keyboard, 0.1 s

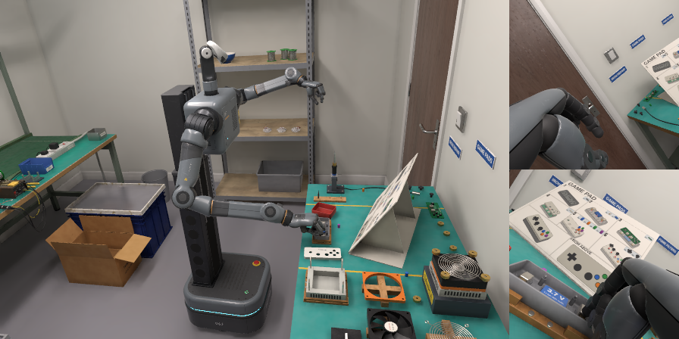R 189 876 1185, 53 85 -5, 83 -53 -19, 0, tips 23 44 81, 24 48 124, 6 44 75, -13 40 67. L 308 554 1938, 31 90 -30, -78 43 47, 7, tips 16 -29 124, 25 -63 125, 6 -44 75, -13 -40 67. Base. Camera 910, -3 44 90, 100 8 0

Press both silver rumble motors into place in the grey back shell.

R> f1
